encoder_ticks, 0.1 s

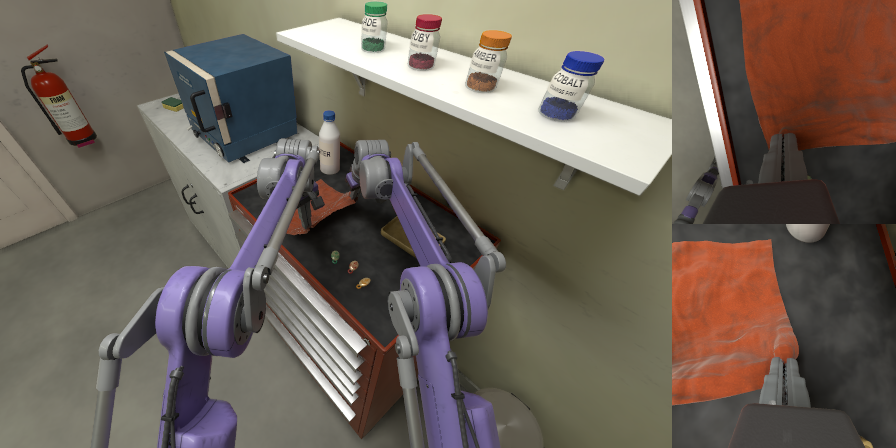R joints -7 53 91 2 58 -20, 774 -71 966, 44 10 -89, 41 -90 11, 2. L joints -9 45 94 1 80 47, 657 70 965, 9 -4 -100, 63 -78 9, 1. Torso joints 321. Camera 34 -1 1604, 70 -1 -72, -2 -100 0
1971,2646,3088,2076,2711,1818,2,1950,2556,3118,2056,2956,2588,1,321

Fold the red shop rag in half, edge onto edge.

1970,2643,3090,2076,2709,1819,0,1950,2553,3119,2055,2955,2588,1,321
